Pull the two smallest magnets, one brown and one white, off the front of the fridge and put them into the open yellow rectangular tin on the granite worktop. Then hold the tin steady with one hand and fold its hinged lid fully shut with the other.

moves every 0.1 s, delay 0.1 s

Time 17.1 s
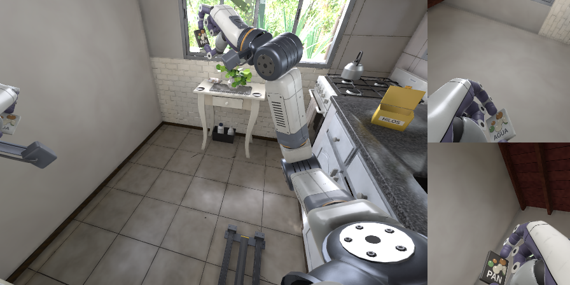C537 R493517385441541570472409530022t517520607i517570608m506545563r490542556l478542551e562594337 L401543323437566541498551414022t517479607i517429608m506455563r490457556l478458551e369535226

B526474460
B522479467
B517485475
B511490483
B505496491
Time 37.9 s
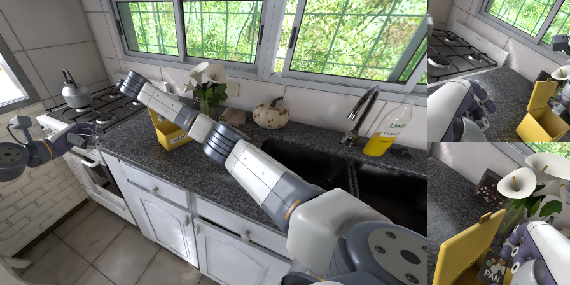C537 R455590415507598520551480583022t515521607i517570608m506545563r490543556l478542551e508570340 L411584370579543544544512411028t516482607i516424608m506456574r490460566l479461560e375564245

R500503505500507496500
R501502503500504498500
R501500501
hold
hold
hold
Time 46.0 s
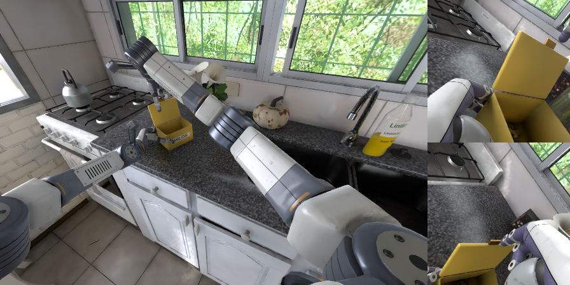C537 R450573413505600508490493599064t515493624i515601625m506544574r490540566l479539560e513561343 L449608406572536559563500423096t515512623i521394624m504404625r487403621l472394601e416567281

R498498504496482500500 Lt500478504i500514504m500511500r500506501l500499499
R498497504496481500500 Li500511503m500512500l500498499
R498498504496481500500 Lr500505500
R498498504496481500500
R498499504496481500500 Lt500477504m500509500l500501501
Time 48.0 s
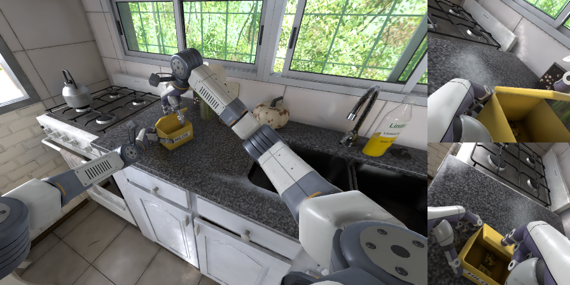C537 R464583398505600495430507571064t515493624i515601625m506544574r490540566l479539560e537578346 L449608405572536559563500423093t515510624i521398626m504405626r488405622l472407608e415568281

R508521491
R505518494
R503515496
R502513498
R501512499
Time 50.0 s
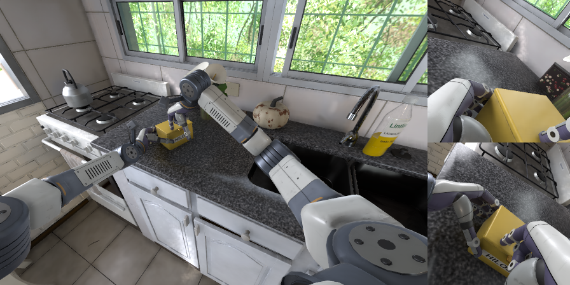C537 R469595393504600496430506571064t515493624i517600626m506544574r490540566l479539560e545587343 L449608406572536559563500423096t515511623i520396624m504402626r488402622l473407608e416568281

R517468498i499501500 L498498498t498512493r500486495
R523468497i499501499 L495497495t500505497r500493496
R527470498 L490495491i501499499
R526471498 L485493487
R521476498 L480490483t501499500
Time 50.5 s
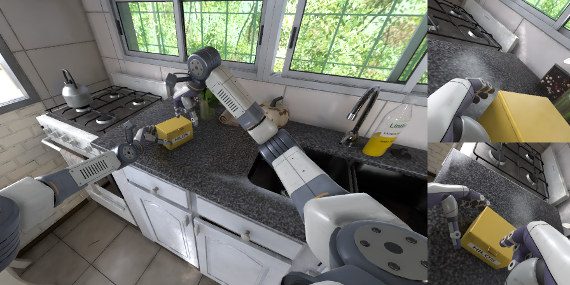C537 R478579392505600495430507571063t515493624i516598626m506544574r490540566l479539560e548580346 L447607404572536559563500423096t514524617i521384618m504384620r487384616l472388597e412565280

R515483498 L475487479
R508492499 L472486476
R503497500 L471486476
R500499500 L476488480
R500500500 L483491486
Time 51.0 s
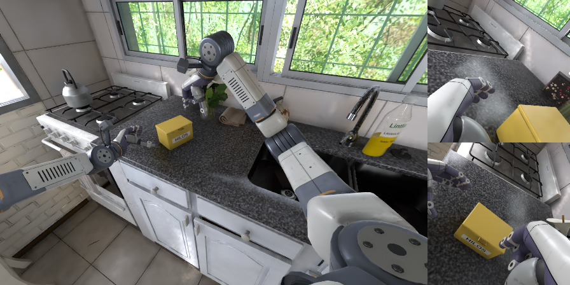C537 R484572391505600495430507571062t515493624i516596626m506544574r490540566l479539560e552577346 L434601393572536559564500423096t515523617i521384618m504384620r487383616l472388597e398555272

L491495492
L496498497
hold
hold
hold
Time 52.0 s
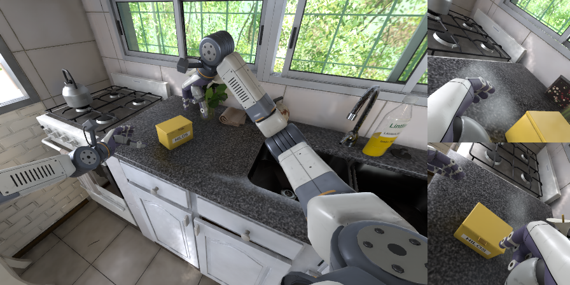C537 R484572391505600495430507571062t515493624i516596626m506544574r490540566l479539560e552577346 L429598389572536559563500423096t515523617i521384618m504384620r487383616l472388597e393553268

hold
hold
hold
hold
hold
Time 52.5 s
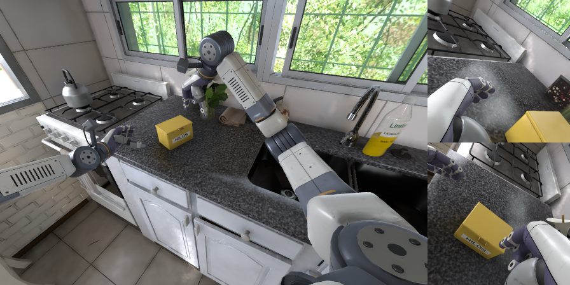C537 R484572391505600495430507571062t515493624i516596626m506544574r490540566l479539560e552577346 L429598389572536559563500423096t515523617i521384618m504384620r487383616l472388597e393553268

done
